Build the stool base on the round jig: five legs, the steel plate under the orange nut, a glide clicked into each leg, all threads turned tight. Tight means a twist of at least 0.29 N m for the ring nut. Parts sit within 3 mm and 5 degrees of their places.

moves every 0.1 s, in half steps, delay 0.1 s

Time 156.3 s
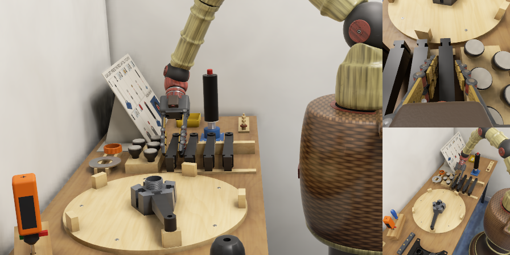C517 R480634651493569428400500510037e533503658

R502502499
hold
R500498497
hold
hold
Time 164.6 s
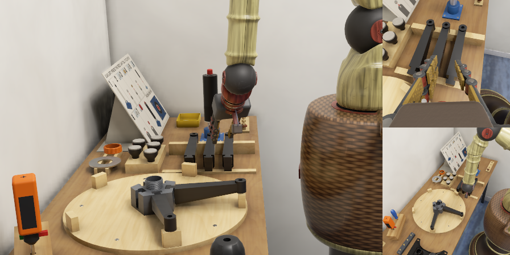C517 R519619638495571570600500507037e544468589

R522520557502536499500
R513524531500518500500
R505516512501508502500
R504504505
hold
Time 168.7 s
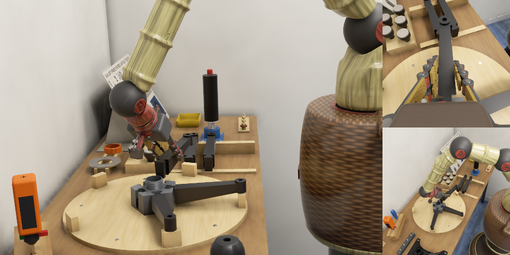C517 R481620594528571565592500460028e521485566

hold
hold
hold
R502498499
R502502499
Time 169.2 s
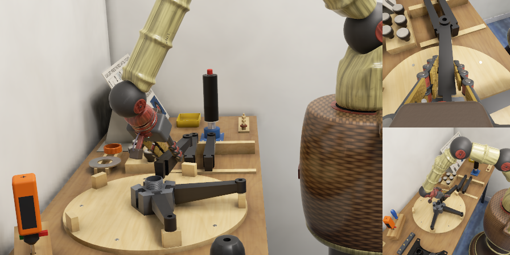C517 R481620594528571565592500460028e521486566

R502510499
R503516500
R501522502
R501524502
R503530500
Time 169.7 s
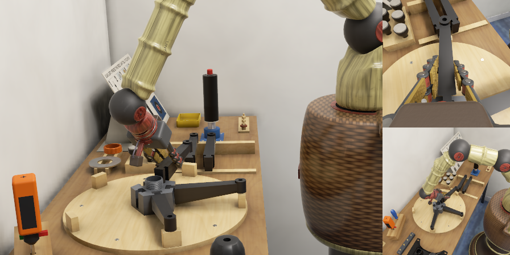C517 R481625594528571565592500460028e519489565

R504534502
R501532502
R501524502
R503512500
hold
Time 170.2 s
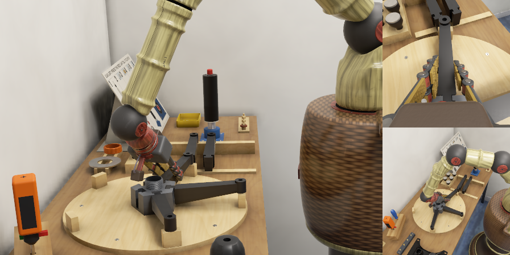C517 R481633594528571565592500460028e516495564

hold
R503500500498500501510
R503500500500500500509
hold
hold
hold
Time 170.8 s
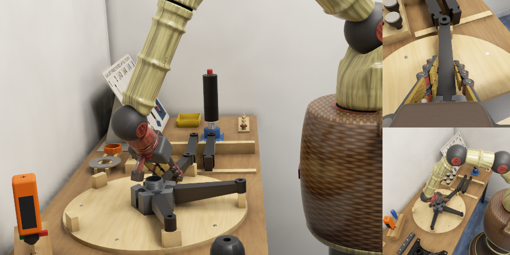C517 R481634594528571565592500460031e516496564

hold
R504482502
R503460503
R502434506498498501500
R505412512
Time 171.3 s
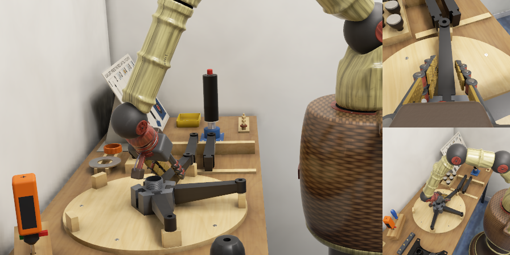C517 R481630594528571565592500460038e517493565

R511418541500494500500
R519452581502488499500
R526488611503482497500
R528506623504480499500
R531512623504480499500
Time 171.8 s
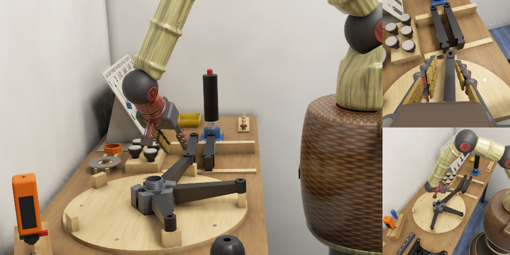C517 R485616613521571568595500470037e525478577

R531512623504480499500
R530512619504480499500
R529512609503480500500
R521516584503484500500
R513522552503490500500
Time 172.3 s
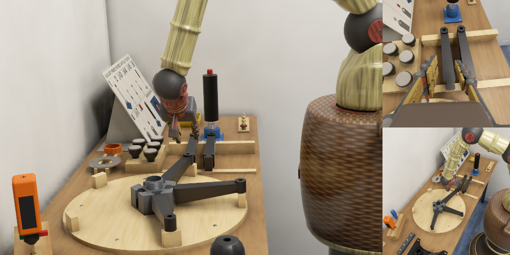C517 R492620641510569572599500486037e528476591

R508522525
R502510509
hold
hold
hold
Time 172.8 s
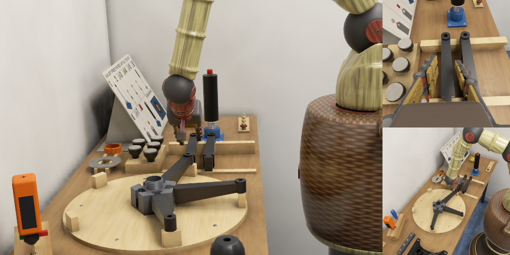C517 R494624648507568573599500490037e527479595

hold
R504520502
R504542502498500501500
R504548502
R498538501
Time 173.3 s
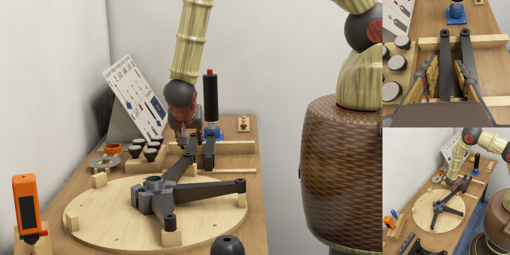C517 R495629648508568573599500490037e524483596

R503526500
R503514500500498500481
R503506500
R503502500
R501500502
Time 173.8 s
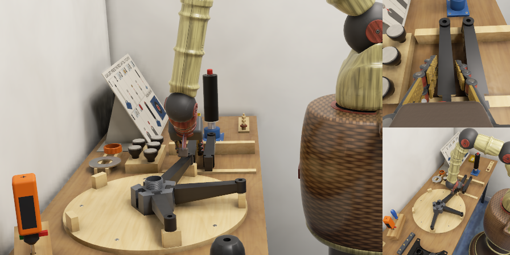C517 R494636648507568573600500490037e521489596

hold
hold
hold
hold
R503492500
